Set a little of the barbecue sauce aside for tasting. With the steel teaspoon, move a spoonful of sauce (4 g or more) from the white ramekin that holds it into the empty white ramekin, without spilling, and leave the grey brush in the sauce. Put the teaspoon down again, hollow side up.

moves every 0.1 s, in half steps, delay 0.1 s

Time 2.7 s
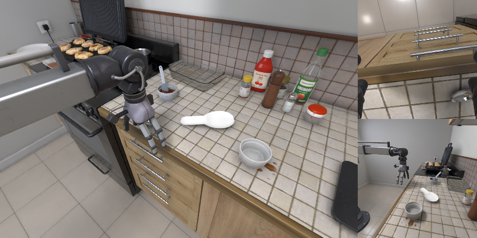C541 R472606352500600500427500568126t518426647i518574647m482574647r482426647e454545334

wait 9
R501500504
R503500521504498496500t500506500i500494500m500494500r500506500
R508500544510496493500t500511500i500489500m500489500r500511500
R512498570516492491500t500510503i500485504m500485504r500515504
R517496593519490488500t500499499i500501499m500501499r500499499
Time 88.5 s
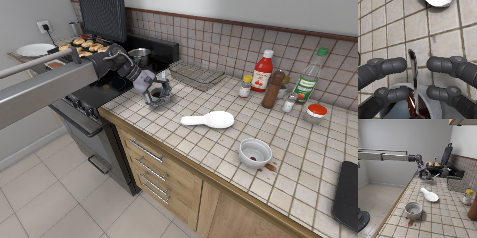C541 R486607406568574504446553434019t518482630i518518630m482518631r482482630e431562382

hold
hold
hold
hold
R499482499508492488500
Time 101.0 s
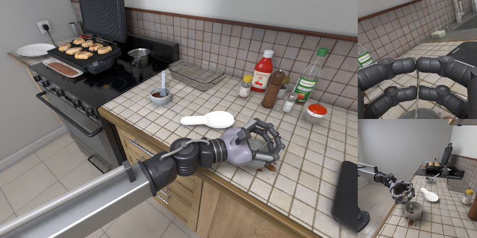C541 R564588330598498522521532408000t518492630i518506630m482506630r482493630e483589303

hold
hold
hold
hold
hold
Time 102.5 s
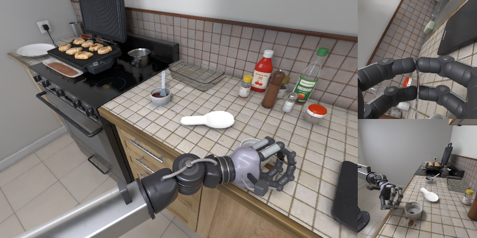C541 R567591314599503516504591459000t518492630i518506630m482506630r482493630e485588291

R496508496571500516500
R475504529550496511500
R449502563529492506500
R433500581514488503500
R430500583506486500500
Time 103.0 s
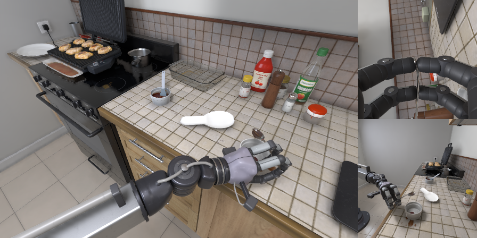C541 R561592318598506521492599511000t518492630i518506630m482506630r482493630e480588292

R427500586503486500500
R427502586500486500500
R428502587500486500500
R428502587500486500500
R428502587500486500500
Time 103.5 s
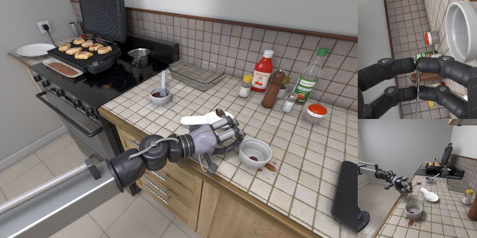C541 R542592342594506533489599512000t518492630i518506630m482506630r482493630e464588306

R430502583500486500500
R430502586500486500500
R430502586499486499500
R428502585497486500500
R427504586499486501500
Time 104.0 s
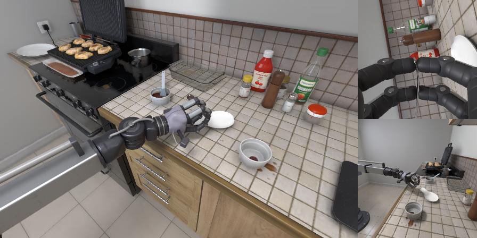C541 R522593366589506545488599510000t518492630i518506630m482506630r482493630e449589321

R430502586499486501500
R428504587497486500500
R428508585493488498500
R431510582489488497500
R436516578482488495500
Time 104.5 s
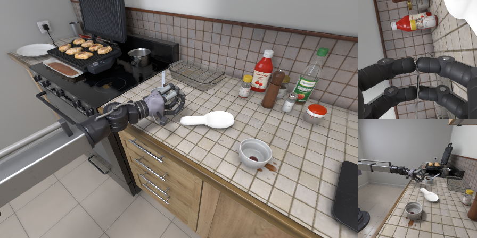C541 R502594390583509555486599505000t518492630i518506630m482506630r482493630e435588337

R445524567472490493500
R463534545464492493500
R484540520458496492500
R494532508458500490500
R496520504462500486500
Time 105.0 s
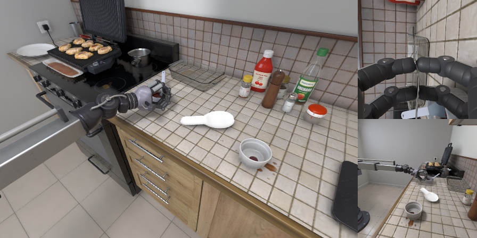C541 R489602405580522556493596472000t518492630i518506630m482506630r482493630e426588351

R498508504470498484500
R498500504479498486500
hold
hold
hold
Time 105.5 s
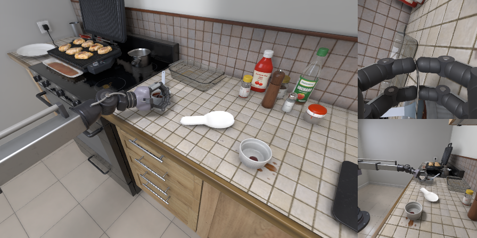C541 R489603405582524552503588453000t518492630i518506630m482506630r482493630e424588353

hold
hold
hold
R500506503496502498500
R498510504492504500500
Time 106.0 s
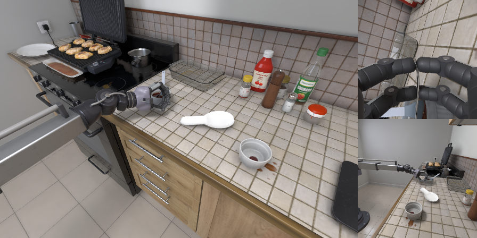C541 R489603405582524552503588453000t518492630i518506630m482506630r482493630e424588353

R498510504490504501500
R500506503493504501500
R500504503496504501500
R500504503497502500500
R500502500
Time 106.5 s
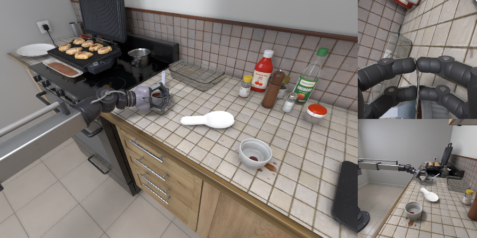C541 R489605406584528547501585447000t518492630i518506630m482506630r482493630e424588357

hold
hold
hold
hold
hold
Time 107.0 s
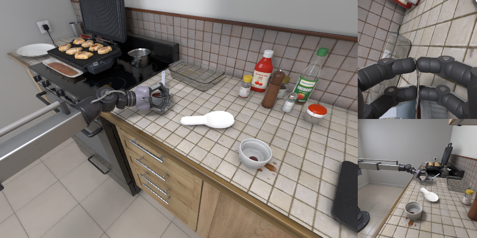C541 R489606406584528547501585447000t518492630i518506630m482506630r482493630e423588357

hold
R501500499504500502500
R505492493525498510500
R508478488549496518500
R509462486562496517500
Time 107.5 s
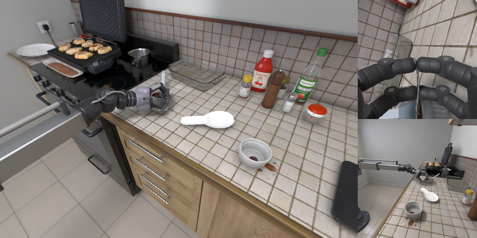C541 R489605406583527549499588453000t518492630i518506630m482506630r482493630e424588355

R508450490562498511500
R506448495555500507500
R504448496549502504500
R499466499531502501500
hold
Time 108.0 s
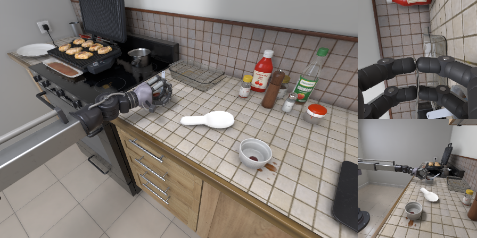C541 R491592404580506560490599503000t518492630i518506630m482506630r482493630e427588347

R500496500
R503500500501500499500
R500500500
hold
hold
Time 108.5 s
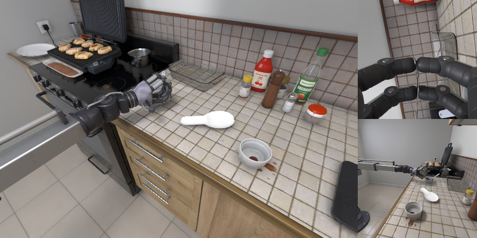C541 R491591404580503560490599509000t518492630i518506630m482506630r482493630e427589347

hold
hold
hold
hold
hold
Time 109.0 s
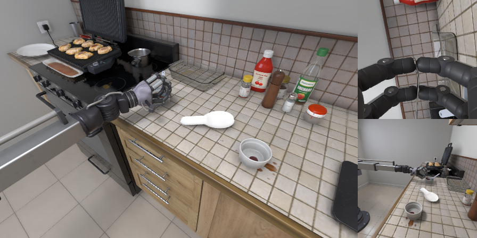C541 R491590404580503560490599509000t518492630i518506630m482506630r482493630e427589347

R515500481499502501500
R533502459499506501500
R552502436500510503500
R564506422500512503500
R570506414499512501500
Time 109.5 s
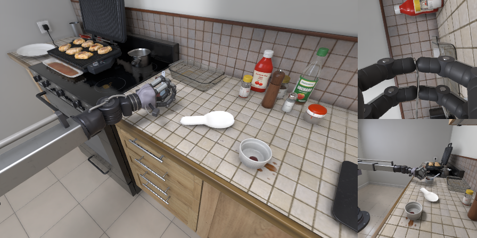C541 R497591396582504556489599509000t518492630i518506630m482506630r482493630e431588341

R570504411499512501500
R569502415500512500500
R572502413500514500500
R569502415500514500500
R568502414500514500500
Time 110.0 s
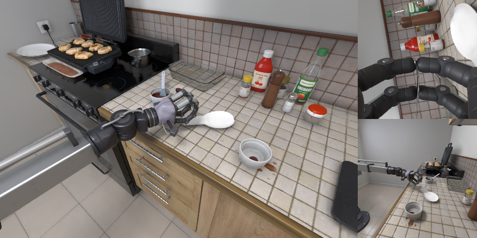C541 R518592369589506545489599510000t518492630i518506630m482506630r482493630e448588322

R569502412500514500500
R570502414500514500500
R570500417500512500500
R570500414500512500500
R567500417500514500500
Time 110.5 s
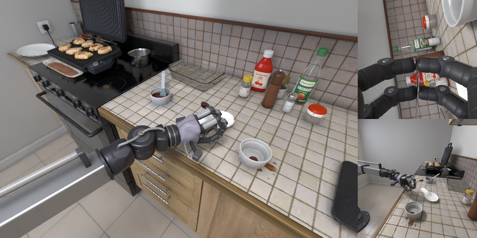C541 R536592348593506536490599510000t518492630i518506630m482506630r482493630e459588310

R567500417500514500500
R566500418500512500500
R569500415499512499500
R569500418492514497500
R563500424479512495500
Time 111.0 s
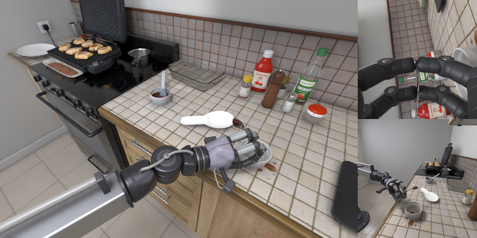C541 R557592322597506523492599510000t518492630i518506630m482506630r482493630e478588293

R545498445459508491500
R525496471441506486500i500493496m500490493r500510493
R510492499430502483500
R500488521427498483500
R494484535426496481500
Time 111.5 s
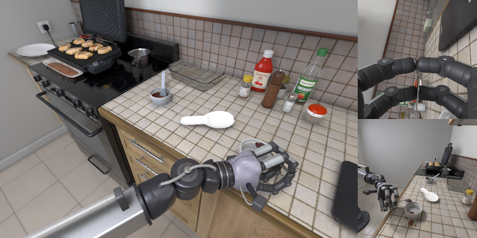C541 R566591312599504516501595469000t518492630i518506630m482506630r482493630e483589290

R492484545426494481500
R491488552426494481500
R490494558427494483500
R492498551440494487500
R496500537457496491500
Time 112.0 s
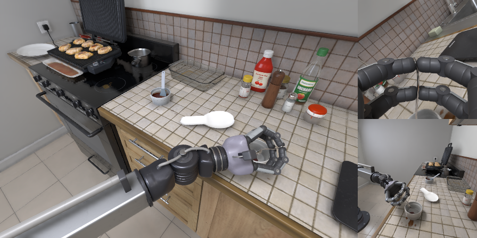C541 R563588325598499520518551416000t518492630i518506630m482506630r482493629e482589299

R496500520478498496500t500505497m500491495
hold
hold
hold
hold
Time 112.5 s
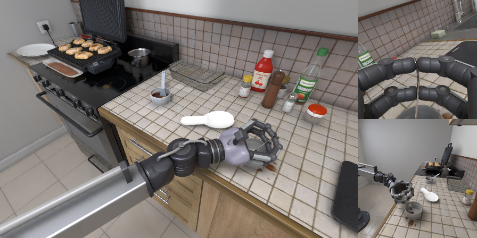C541 R563588330598499522521532408000t518492630i518506630m482506630r482493629e482589302

hold
hold
hold
hold
hold
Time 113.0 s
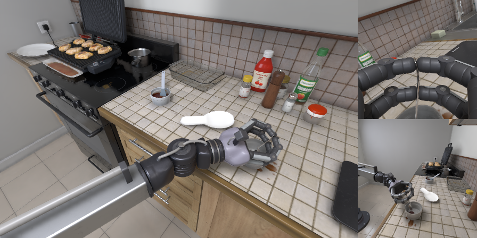C541 R563588330598499522521533408000t518492630i518506630m482506630r482493629e482589302

hold
R503500486514500503500
R507498469534502507500
R508500452552504512500
R508502444566506516500
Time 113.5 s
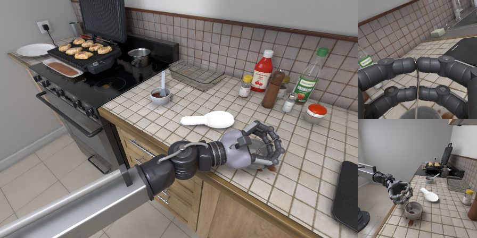C541 R563588327598499521520544412000t518492630i518506630m482506630r482493629e482589300

R508508447571508519500
R509512454573508520500
R507514464573506520500
R506512471574504519500m499491496r499509495
R502508482573502517500
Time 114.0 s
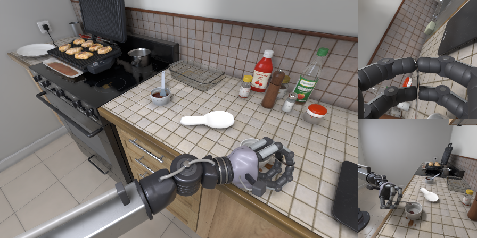C541 R566591313599503516504591458000t518492630i518506630m482506630r482493629e483589291

R497506494569500516500
R475504526552496512500
R449504560532492506500
R436502581515488502500
R433500583507486502500
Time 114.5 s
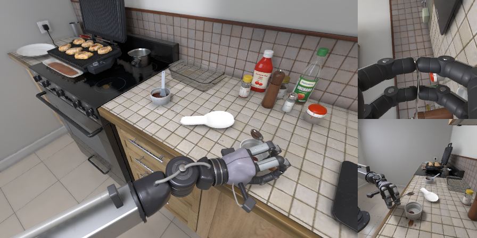C541 R560592317598505520492599510000t518492630i518506630m482506630r482493630e479589292

R431500585501486501500
R428500587499486501500
R431500588499486501500
R432500586501486501500
R430500586500486500500
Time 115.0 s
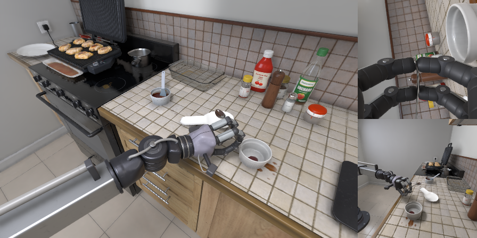C541 R541592341594506533490599512000t518492630i518506630m482506630r482493630e464589306

R431502585499486501500
R430502589499486501500
R430502589499486501500
R430502586499486501500
R430502589499486501500
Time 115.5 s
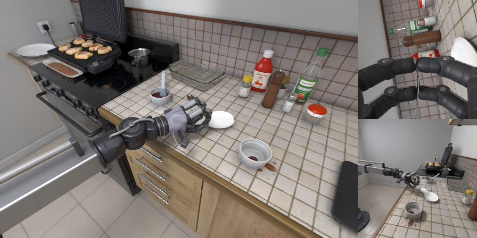C541 R522593365589507544488599510000t518492630i518506630m482506630r482493630e449589321

R430504589499486501500
R431504585497486500500
R430506586493486498500
R431510585489488497500
R436516578482490495500
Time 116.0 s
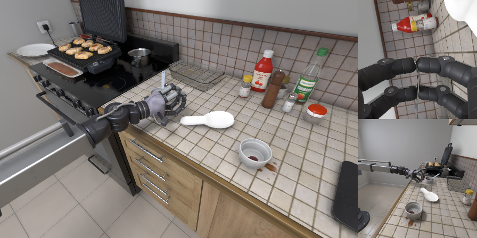C541 R501594392583509556487599503000t518492630i518506630m482506630r482493630e433589340

R445522567473490495500
R462530548465492494500
R482536522458496492500
R491530511457498488500
R495516507461498484500
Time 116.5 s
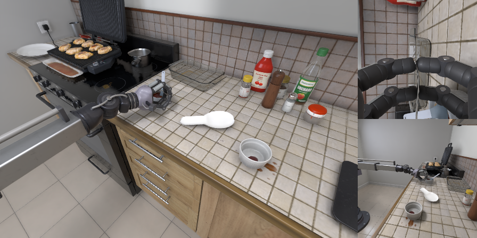C541 R490601405580520557493597477000t518492630i518506630m482506630r482493630e427588349

R498506504471498483500
R500500503479498486500
R500498503490498492500
Rt500505496m499490494r499509495
hold
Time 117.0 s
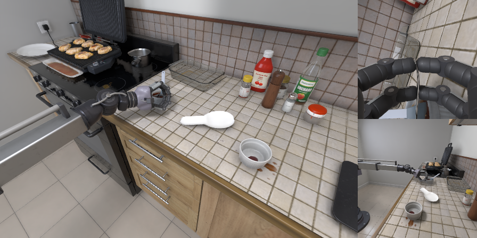C541 R490603406582523553505589454000t518492630i518506630m482506630r482493630e425588353

hold
hold
R497508503496504501500
R494514503490506501500
R496514504490506501500
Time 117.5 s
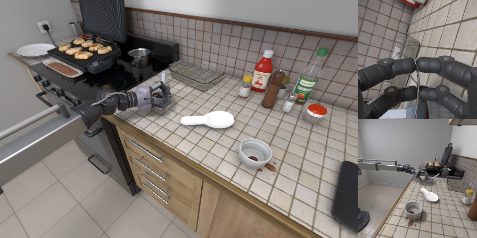C541 R489604406583524551504587452000t518493629i518506630m482506630r482493630e424588355

R497512503493504501500
R497508503494504503500
R499506501
R500502500
hold
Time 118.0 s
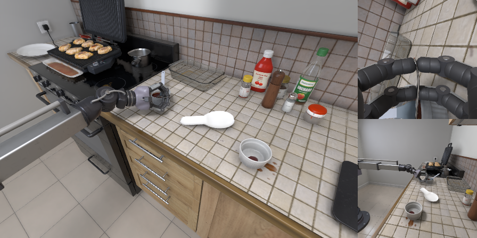C541 R489606407584529547501585447000t518493629i518506630m482506630r482493630e423588357

hold
hold
hold
hold
Rt501505498i499492496m499491495r499509495
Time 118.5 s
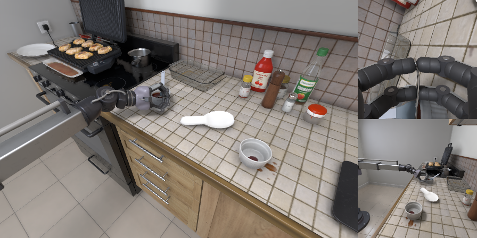C541 R489606407584529547501585447000t518493629i518506630m482506630r482493630e423588357

hold
hold
hold
hold
hold
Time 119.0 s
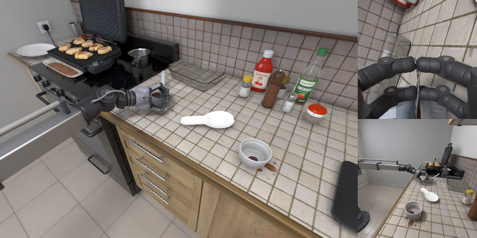C541 R489606407584529547501585447000t519492630i518506630m482506630r482493630e423588357

hold
hold
hold
hold
hold
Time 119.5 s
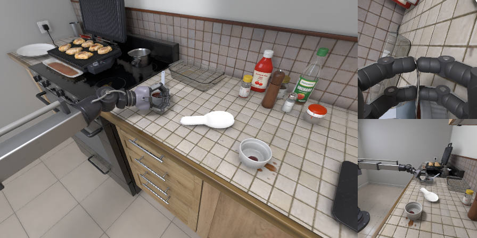C541 R489606407584529547501585447000t519493630i518506630m482506630r482493630e423588357

hold
hold
hold
hold
hold
